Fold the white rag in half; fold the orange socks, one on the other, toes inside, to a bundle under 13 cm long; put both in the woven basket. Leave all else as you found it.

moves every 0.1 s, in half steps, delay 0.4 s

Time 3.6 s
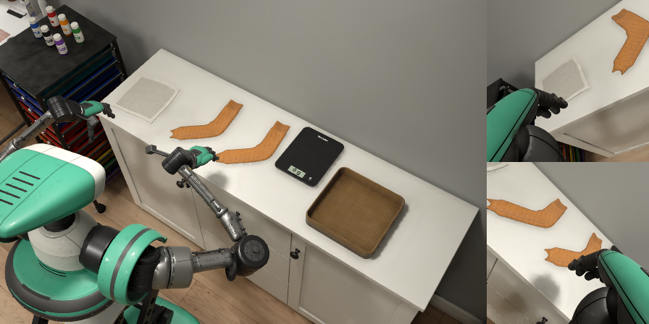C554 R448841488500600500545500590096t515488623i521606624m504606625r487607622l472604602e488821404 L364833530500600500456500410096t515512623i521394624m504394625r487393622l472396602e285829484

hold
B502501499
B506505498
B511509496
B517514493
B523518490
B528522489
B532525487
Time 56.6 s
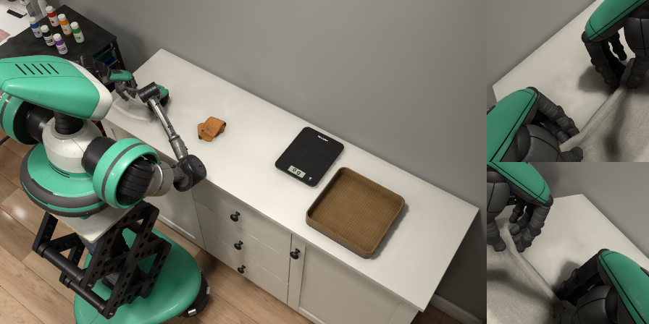C554 R396876589482598501516502599006t516533625i522554627m504554627r488553622l472554610e438848491 L370875605510599486420499440010t515471624i521446626m504447626r487447622l472445609e270804568

R503510494t500515495i499489496m500494497 Lt500485497i499507497m501503498
R502498491t500515495 L494498495t500486497
R502472483 L494472486
R503442476501500499500 L495442479m500505498
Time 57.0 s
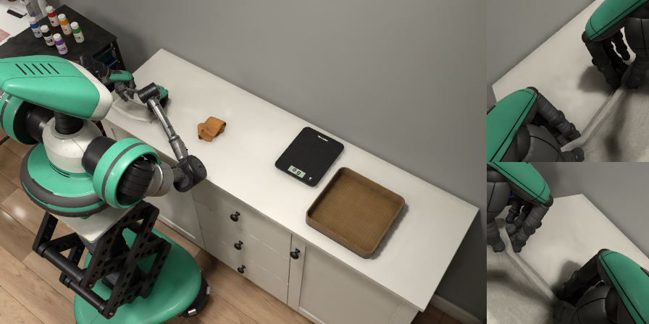C554 R396876588482598501516502599005t516534625i521554627m504553626r488548622l472549609e439848491 L370875604509599486420499440007t516472624i521450626m504450626r487452622l473451609e270804568

R501416469 L495416473501500499500i498510497
R503406464e520480513 L496404469
R503404464e522476517 L496402466t500488497m500505498
R510406463e540460518 L501406466t500487496i499510496m500506498
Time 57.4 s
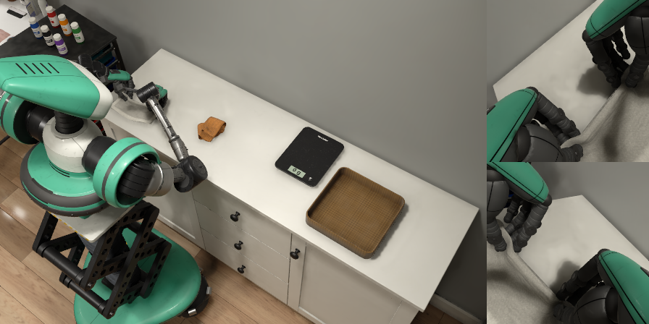C554 R395872586482598501516502599003t516535625i521553626m503552626r488547622l472549609e439848490 L369871602509598485420498440004t517468624i522448626m504449626r487453622l473451609e268802567

R521408459500500500500e561440513 L514410461500500500500
R539420454500498500500e562448497 L532422456t500486496
R560434452499496499500e554470476 L552438450501496501500
R577454451499494499500 L567456448501494501500m501505498
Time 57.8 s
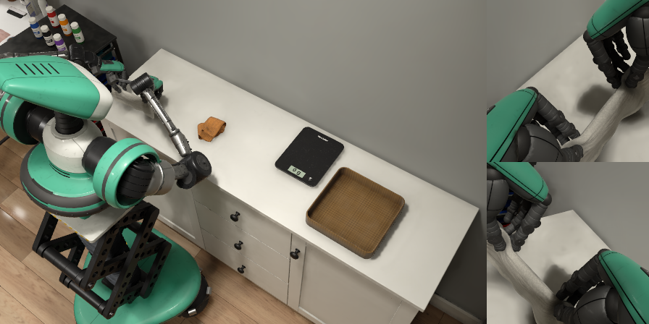C554 R395852579482598502516500599003t516535625i521553626m503552626r488547622l472549609e443845492 L369851595510598486420500439004t516469625i521450626m504450626r487453622l473451609e264792563

R590472455499492499500 L579474450500492500500
R597488456497492500500 L586486451500492500500t500485496
R600494456499492501500 L589494454500492500500
R600496456500492500500 L589496454501492501500e629556545
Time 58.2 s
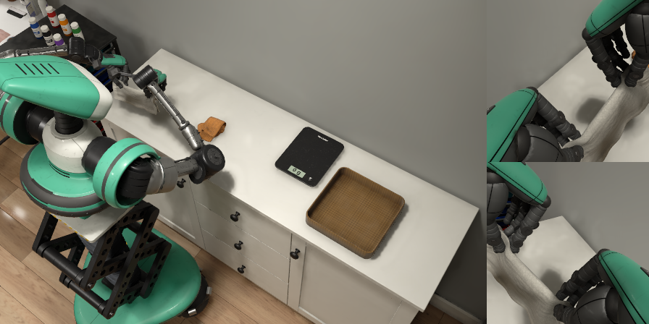C554 R404836570483598503514499599003t516535625i521553626m503552626r488547622l472549609e454835492 L377836585511599487422500438003t517469625i522451625m503451626r487453622l473451609e267794566

R600498456499492499500 L588496451501492501500e629538534
R599498458499492499500 L588496451501492501500e624518527
R600498459499494499500 L587498452500494500500e621508516
R601498457500494500500 L587498452500494500500e618506505
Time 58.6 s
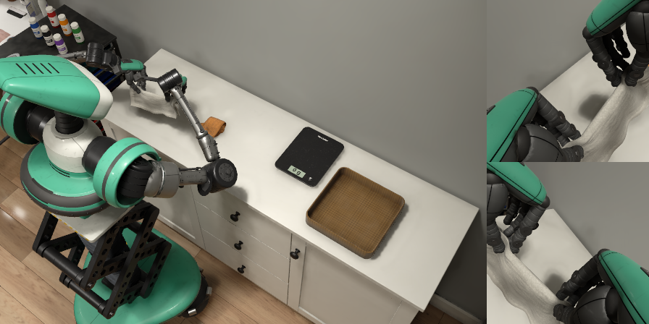C554 R426834560482598502507499600003t517535625i521553626m503552626r488547622l472549609e466834474 L398834573512598487426500433003t517469625i522451625m504451626r487453622l473451609e295815581

R601498457500494500500 L586496451503492500500
R594498459499494499500 L581496453503492500500
R585498464499494499500 L572498460500494500500
R564498472 L551498471500496500500
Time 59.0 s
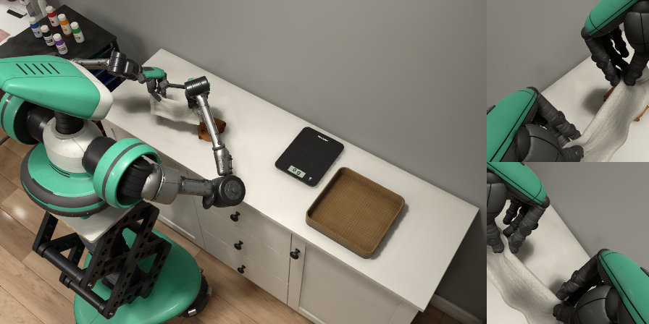C554 R443833552482598500502500600003t517535625i521553626m503552626r488547622l472549609e471833463 L415834564512598487429499430003t517469625i522451625m504451626r487453622l473451609e316818585

R535498486501498499500 L523500486
hold
R504498498499500499500
hold
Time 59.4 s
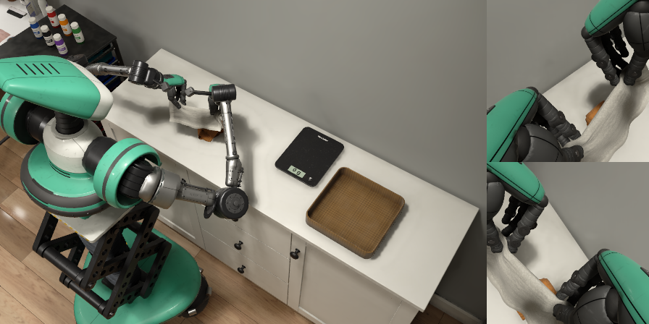C554 R461833545482598500497500600003t517535625i521553627m503552626r488547622l472549609e474830451 L433833555513598488433500426003t517469625i522451625m504451626r487453622l473451609e339819582

R507498498
hold
hold
hold
